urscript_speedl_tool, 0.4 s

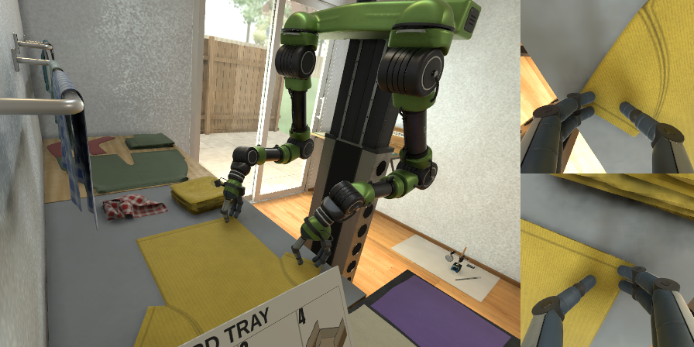R -49 536 906, 0 100 0, 43 1 90, 30, tips 0 -24 145, 12 22 146, -12 22 146. L 218 538 692, 0 100 0, -99 0 -14, 34, tips 0 26 145, 12 -25 147, -12 -25 147. Base. Camera 1382, 4 36 93, 99 -12 0

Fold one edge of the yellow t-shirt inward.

speedl(in_tool([0.000, 0.000, 0.009, 0.00, 0.00, 0.00]), a=5) # right
rq_move(194) # right
set_thumb([0.000, 0.000, 0.000]) # right
set_index([0.000, 0.000, 0.000]) # right
set_middle([0.000, 0.000, 0.000]) # right
speedl(in_tool([0.000, 0.000, 0.010, 0.00, 0.00, 0.00]), a=5) # left
rq_move(187) # left
set_thumb([0.000, 0.000, 0.000]) # left
set_index([0.000, 0.000, 0.000]) # left
set_middle([0.000, 0.000, 0.000]) # left
set_base([0.000, 0.000, 0.000])
